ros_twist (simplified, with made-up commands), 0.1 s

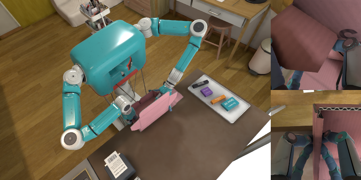R 325 -151 804, 0 6 -100, 75 66 4, 10, tips 0 -11 119, 13 0 118, 0 12 118, -14 0 121. L 361 57 790, -4 -70 -71, 5 71 -70, 40, tips 0 26 122, 101 0 104, 0 -27 123, -100 0 105. Base. Camera 741 -309 1739, -49 28 -82, 66 74 -14

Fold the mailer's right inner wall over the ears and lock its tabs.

right_twist: {linear: {x: -0.001, y: -0.004, z: -0.023}, angular: {x: 0.00, y: 0.00, z: 0.00}}
right_gripper: {position: 0.000}
right_thumb: {thumb_x: 0.000, thumb_y: 0.000, thumb_z: 0.000}
right_index: {index_x: -0.010, index_y: 0.005, index_z: -0.015}
right_middle: {middle_x: 0.005, middle_y: -0.010, middle_z: -0.020}
right_ring: {ring_x: -0.005, ring_y: 0.005, ring_z: 0.015}
left_twist: {linear: {x: 0.000, y: 0.000, z: 0.000}, angular: {x: 0.00, y: 0.00, z: 0.00}}
left_gripper: {position: 0.054}
left_thumb: {thumb_x: 0.000, thumb_y: 0.000, thumb_z: 0.000}
left_index: {index_x: 0.000, index_y: 0.000, index_z: 0.000}
left_middle: {middle_x: 0.000, middle_y: 0.000, middle_z: 0.000}
left_ring: {ring_x: 0.000, ring_y: 0.000, ring_z: 0.000}
cmd_vel: {linear: {x: 0.000, y: 0.000}, angular: {z: 0.00}}
